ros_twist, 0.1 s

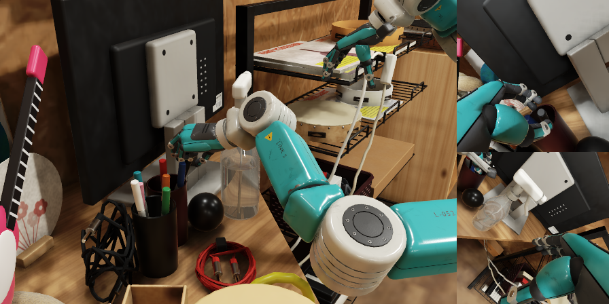R 363 40 250, 0 0 -100, 100 0 0, 63, tips 10 -8 81, 14 69 82, 3 70 83, -8 70 80, -19 69 68. L 526 242 144, 48 -15 -87, -81 -46 -37, 20, tips 10 -16 82, 16 -46 83, 4 -46 82, -7 -26 44, -14 -26 39. Camera 105 705 435, 55 -73 -41, -80 -60 0

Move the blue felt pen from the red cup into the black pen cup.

right_twist: {linear: {x: 0.000, y: 0.000, z: 0.000}, angular: {x: 0.00, y: 0.00, z: 0.00}}
right_gripper: {position: 0.063}
right_thumb: {thumb_x: 0.000, thumb_y: 0.000, thumb_z: 0.000}
right_index: {index_x: 0.000, index_y: 0.000, index_z: 0.000}
right_middle: {middle_x: 0.000, middle_y: 0.000, middle_z: 0.000}
right_ring: {ring_x: 0.000, ring_y: 0.000, ring_z: 0.000}
right_little: {little_x: 0.000, little_y: 0.000, little_z: 0.000}
left_twist: {linear: {x: 0.011, y: 0.021, z: -0.027}, angular: {x: 0.00, y: 0.00, z: 0.00}}
left_gripper: {position: 0.020}
left_thumb: {thumb_x: 0.000, thumb_y: 0.000, thumb_z: 0.000}
left_index: {index_x: 0.000, index_y: 0.000, index_z: 0.000}
left_middle: {middle_x: 0.000, middle_y: 0.000, middle_z: 0.000}
left_ring: {ring_x: 0.000, ring_y: 0.000, ring_z: 0.000}
left_little: {little_x: 0.000, little_y: 0.000, little_z: 0.000}
